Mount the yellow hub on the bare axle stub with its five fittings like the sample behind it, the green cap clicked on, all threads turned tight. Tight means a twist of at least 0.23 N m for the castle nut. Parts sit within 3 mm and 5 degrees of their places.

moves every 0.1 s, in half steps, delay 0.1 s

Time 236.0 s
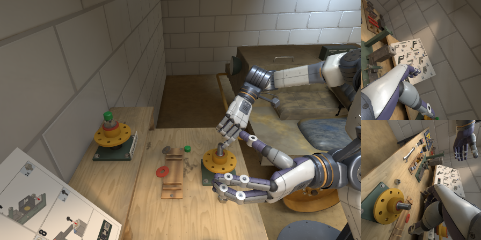C534 R533618400442581509485500401069t515492624i516603625m505547591r489545592l478545595e596610488 L523572326415484551553485584096t515512623i521394624m504394625r487393622l472396602e610643287

Rm500498493l500501488
Rm500500495l501500498
Rr500500499l500500498
Rr500500499
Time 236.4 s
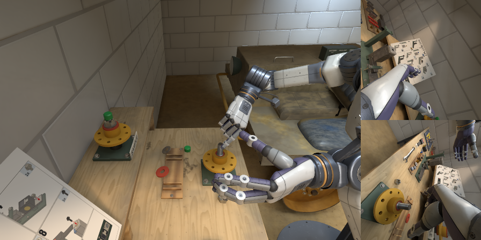C534 R533618400442581509485500401071t515488623i515604624m506543576r490540567l479538562e596610488 L523572326415484551553485584096t515512623i521394624m504394625r487393622l472396602e610643287

hold
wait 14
R488506499495510496500t500512501i499493501
R474514498490524493500t501516500i500488501
R460520500485536489500t500515498i500489500
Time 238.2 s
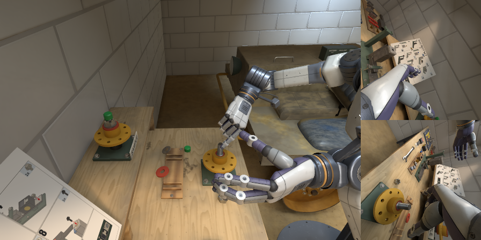C534 R532619400444582509482498402067t515490624i515602625m506543574r490540566l479539560e595610487 L523572326415484551553485584096t515512623i521394624m504394625r487393622l472396602e610643287

R450524501481544486500t500511493i500494499
R446528500479548485500i500492489
R444528499479550485500t500503495i500495493
R443528500479552485500t500502495i500496492
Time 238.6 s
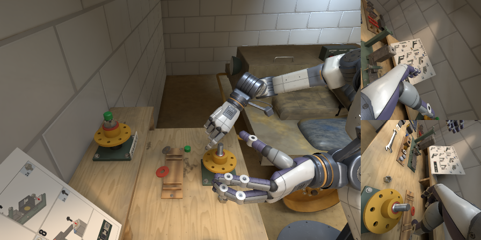C534 R523624401456589513452489413042t515508619i515588624m506543574r490540566l479539560e593616480 L523572326415484551553485584096t515512623i521394624m504394625r487393622l472396602e610643287

R443530500479552485500t500504497i500499501
R444530501479552485500t500509497i501492500m500500498r500500498l501501498
R444528501478552486500t499500499i500499497m500501500r500500499l500501500
R443528503478552486500t500497500m500500501r500500501
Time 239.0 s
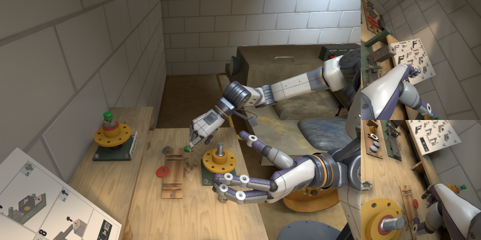C534 R511631401473596512421485441035t515513614i515582619m506543574r490540566l479539560e589621469 L523572326415484551553485584096t515512623i521394624m504394625r487393622l472396602e610643287

R443530503479552485500m500500501r500500501
R443530503479552485500i500502500e478500449
R444528501479550485500
R443528503479550485500
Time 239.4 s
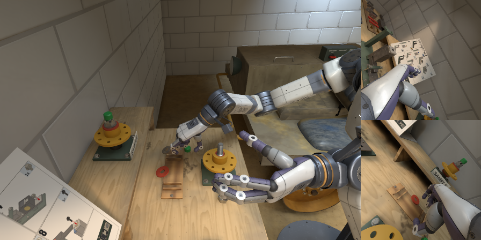C534 R499638401489599503403489478038t515510614i515583615m506544574r490540566l478539560e585623458 L523572326415484551553485584096t515512623i521394624m504394625r487393622l472396602e610643287

R445530504479552485500
R448532504479552485500
R450536503479552485500
R460540503481548486500
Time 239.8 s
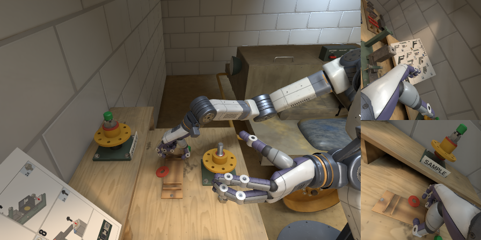C534 R487645401500599489402502518038t515510614i515583615m506544574r490540566l478540560e579620445 L523572326415484551553485584096t515512623i521394624m504394625r487393622l472396602e610643287

R475544504481544489500
R486538502486536492500
R496528502492524494500
R499512502495512496500
